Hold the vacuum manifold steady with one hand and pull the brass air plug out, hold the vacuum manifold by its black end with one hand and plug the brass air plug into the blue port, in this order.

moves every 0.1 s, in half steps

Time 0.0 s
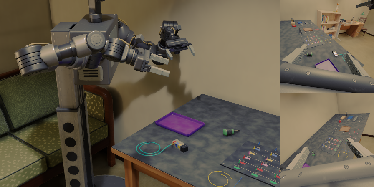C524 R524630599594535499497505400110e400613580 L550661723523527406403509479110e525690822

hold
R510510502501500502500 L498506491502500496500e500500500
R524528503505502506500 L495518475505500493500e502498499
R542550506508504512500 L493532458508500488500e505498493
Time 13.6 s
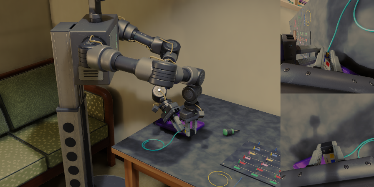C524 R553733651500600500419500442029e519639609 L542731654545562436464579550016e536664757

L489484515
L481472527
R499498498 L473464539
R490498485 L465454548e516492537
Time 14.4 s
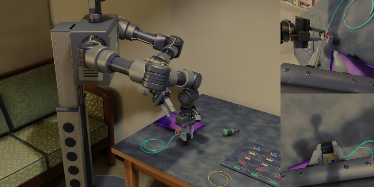C524 R547734639500600500419500442029e512639600 L531715670545561435464579550042e541661767

R470538444 L483474520
R483546467 L492488512
R493542485e495518497
R499528498
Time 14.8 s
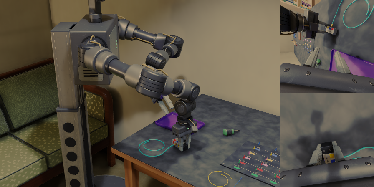C524 R544743633500600500419500442029e507643595 L530712672545561435464579550045e541661768

R500516500
hold
hold
hold
hold
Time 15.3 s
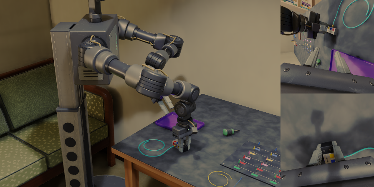C524 R544743633500600500419500442029e507644595 L530713672545561435464579550045e541661768

R500504500500500500519 L500498500
hold
hold
hold
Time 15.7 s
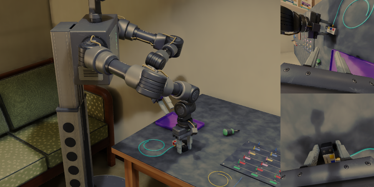C524 R544744633500600500419500442048e507645595 L530712672545561435464579550045e541661767

R498492501
R498482501
R502466499 L500500500
R503450497
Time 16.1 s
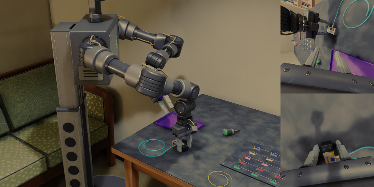C524 R544741633500600500419500442048e507643595 L530712672545561435464579550045e541661767

R506432495
R508420493
R509418492e493438492
R509426492e496434498
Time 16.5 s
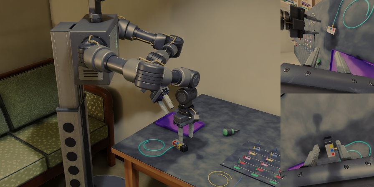C524 R545726632501600500419500442048e505633593 L530712672545561435464579550045e541661767

R508438493e500442506
R506456495e498452504
R505472496e501464507
hold
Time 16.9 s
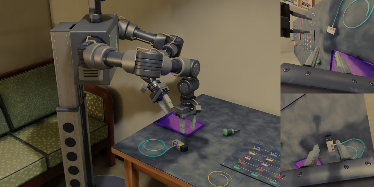C524 R547716630500600500419500442048e505623594 L530712672545561435464579550045e541661767

hold
hold
hold
hold
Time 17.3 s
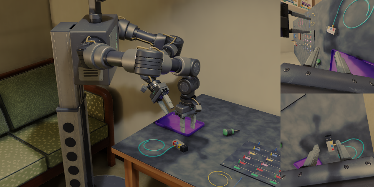C524 R547716630500600500419500442048e505623594 L530712672545561435464579550045e541661767

hold
hold
hold
hold
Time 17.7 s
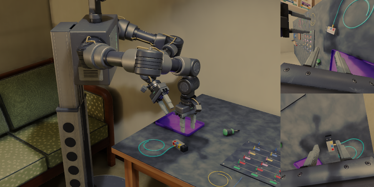C524 R547716630500600500419500442048e505623594 L530712672545561435464579550045e541661767

done
